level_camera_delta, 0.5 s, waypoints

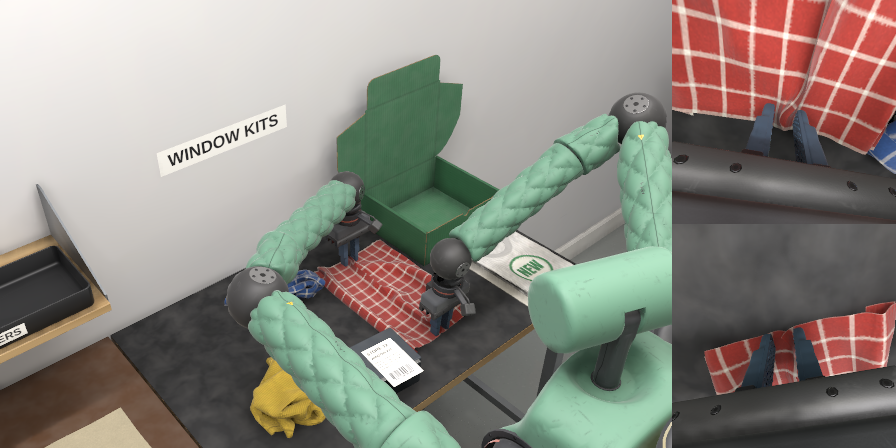R 221 1209 1241, -4 100 5, -77 0 -64, 22. L 16 1209 1493, 3 100 -4, -77 0 -64, 22. Base. Camera 1223, -1 59 81, 100 2 0

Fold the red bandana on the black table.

R500503500500500500488 L500503500500500500488 B500500500
